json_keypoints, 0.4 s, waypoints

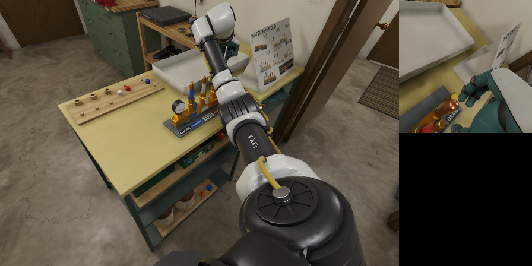R 479 -718 228, 1 -5 -100, 26 -96 5, 33, tips 15 23 124, 24 71 125, 7 71 125, -10 40 66, -21 39 59. Base. Head -50 44. Camera 76 -69 605, 41 -55 -73, -76 -64 5
{"arm": {"points": [477.2, -712.3, 347.9, 471.9, -692.4, 226.7, 485.7, -743.6, 229.4], "thumb": [15.3, 22.7, 124.0], "index": [24.3, 70.8, 125.5], "middle": [6.6, 70.7, 125.1], "ring": [-9.8, 39.9, 66.0], "little": [-21.1, 39.2, 59.5]}, "base": [0.0, 0.0, 0.000], "head": [-0.873, 0.767]}

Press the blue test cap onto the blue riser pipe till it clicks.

{"arm": {"points": [474.0, -711.5, 348.7, 469.0, -691.7, 227.4, 482.9, -743.3, 230.2], "thumb": [15.5, 23.5, 123.9], "index": [24.4, 71.4, 125.3], "middle": [6.3, 71.4, 125.3], "ring": [-9.9, 40.0, 65.6], "little": [-21.3, 39.2, 59.4]}, "base": [27.4, -39.0, 0.100], "head": [-0.872, 0.767]}
